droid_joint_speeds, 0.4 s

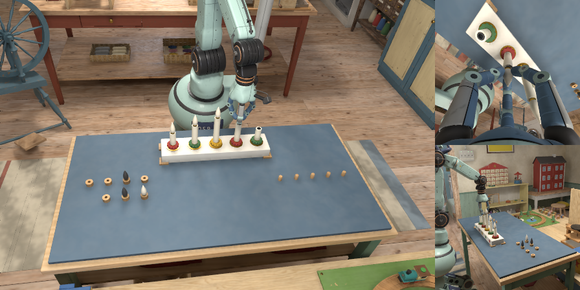R joints -12 -11 124 -3 56 87, 300 64 173, 0 0 -100, 29 -96 0, 13, tips 0 -14 146, 13 8 146, -12 6 146. Torso joints 162. Base. Camera 1191 -203 913, -71 16 -69, 16 99 6

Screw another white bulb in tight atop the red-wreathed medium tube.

[0.00, 0.00, 0.01, 0.00, -0.01, 2.10, 1.00, 0.000, 0.000, 0.000, 0.000, 0.000, 0.000, 0.000, 0.000, 0.000, 0.000, 0.000, 0.000, 0.000]
